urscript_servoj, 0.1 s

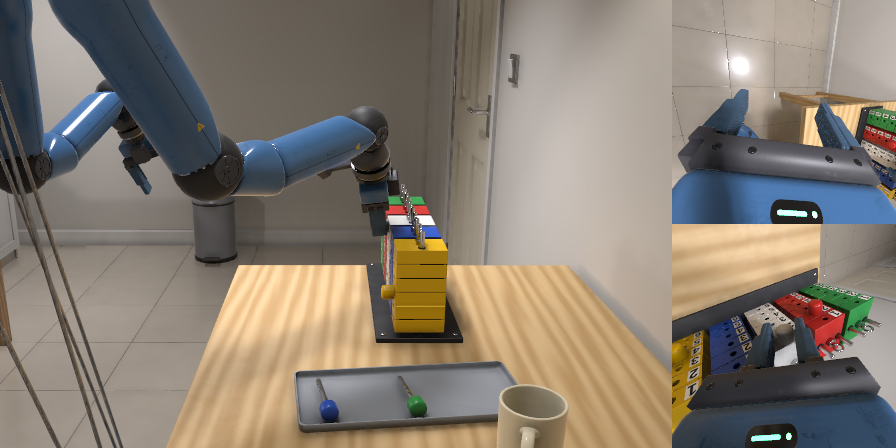R joints -12 24 76 14 -74 46, 653 -42 162, 37 32 -87, 48 74 47, 30. L joints 43 -7 120 16 -89 -168, 404 432 183, 47 6 -88, 71 -63 33, 94. Torso joints 792. Base. Camera -95 -1046 529, 52 80 -28, 84 -54 0
servoj([-0.2082, 0.4177, 1.3236, 0.2438, -1.2915, 0.8004]) # right
rq_move(173) # right
servoj([0.7449, -0.1266, 2.0930, 0.2754, -1.5523, -2.9248]) # left
rq_move(0) # left
set_torso([0.792])
set_base([0.000, 0.000, 0.0000])

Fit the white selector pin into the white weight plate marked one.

servoj([-0.2088, 0.4171, 1.3256, 0.2424, -1.2918, 0.8020]) # right
rq_move(164) # right
